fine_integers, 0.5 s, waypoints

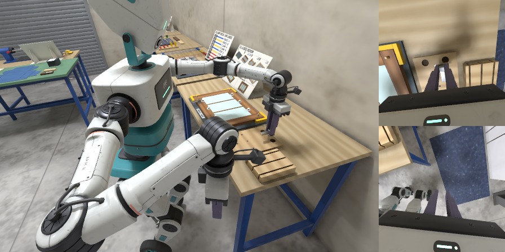R 371 -366 135, 0 0 -100, 0 -100 0, 24. L 599 114 56, 1 0 -100, 44 -90 0, 17. Base. Camera 379 -660 629, -18 79 -58, 98 17 -7
37051,-36585,13502,31386,-52,72,2418,59922,11439,5585,-30612,-7010,-103,1693,0,0,0

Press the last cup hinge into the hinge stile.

37010,-36575,13530,31374,-55,76,2418,43085,19146,7372,-30622,-7015,40,0,-7,-1,1
